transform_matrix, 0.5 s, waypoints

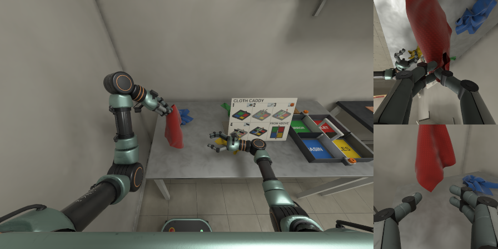R 534 -142 950, 29 94 -17, 95 -30 0, 49, tips 0 -34 145, 12 32 147, -12 33 147. L 572 87 1157, 33 -56 -76, 93 32 17, 0, tips 0 6 145, 12 -6 148, -12 -6 146. Base. Head 0 49. Camera 132 -1 1550, 66 0 -75, 0 -100 0
right matrix: 0.047 0.954 0.295 0.534 0.164 -0.298 0.940 -0.142 0.985 0.004 -0.170 0.950; gripper: 0.049; thumb: 0.000 -0.034 0.145; index: 0.012 0.032 0.147; middle: -0.012 0.033 0.147
left matrix: -0.150 0.932 0.329 0.572 0.762 0.321 -0.562 0.087 -0.629 0.167 -0.759 1.157; gripper: 0.000; thumb: 0.000 0.006 0.145; index: 0.012 -0.006 0.148; middle: -0.012 -0.006 0.146
base: 0.000 0.000 0.000
head: 0.000 0.849

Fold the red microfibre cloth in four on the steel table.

right matrix: 0.032 0.978 0.207 0.538 0.188 -0.209 0.960 -0.133 0.982 0.008 -0.191 0.959; gripper: 0.075; thumb: 0.000 -0.047 0.145; index: 0.012 0.045 0.147; middle: -0.012 0.046 0.147
left matrix: -0.087 0.935 0.345 0.556 0.768 0.283 -0.575 0.090 -0.635 0.214 -0.742 1.155; thumb: 0.000 -0.015 0.134; index: 0.012 0.015 0.137; middle: -0.012 0.009 0.138
